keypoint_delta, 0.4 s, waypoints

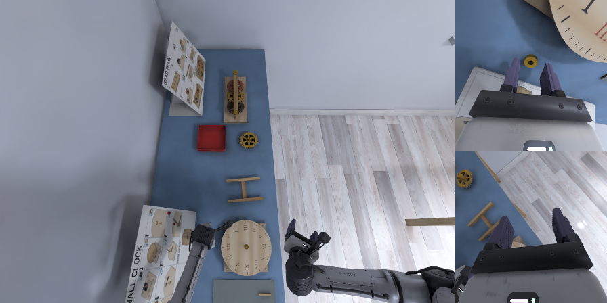R 266 750 -11, 38 64 66, 87 0 -50, 71. L -86 943 -31, 0 100 0, 26 0 -97, 39. Base. Head 0 69. Camera 984, 0 93 36, 100 0 0

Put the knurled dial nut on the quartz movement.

R500500500500500500500500500 L499527501502501499503501499 B500500500
